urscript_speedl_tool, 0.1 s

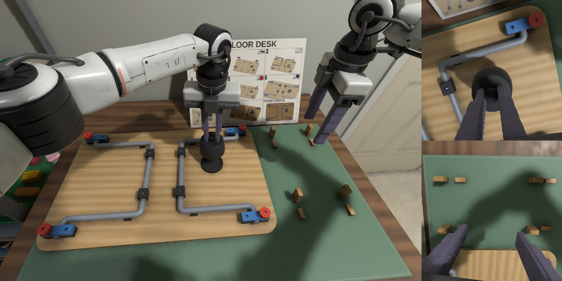R 269 360 374, 0 100 -1, -6 -1 -100, 80. L 4 420 396, 0 100 0, 100 0 -6, 20. Base. Camera 543, 0 74 67, 100 0 0

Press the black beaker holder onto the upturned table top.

speedl(in_tool([0.000, 0.000, 0.000, 0.00, 0.00, 0.00]), a=5) # right
rq_move(96) # right
speedl(in_tool([-0.014, -0.001, 0.015, 0.00, 0.00, 0.00]), a=5) # left
rq_move(235) # left
set_base([0.000, 0.000, 0.00])
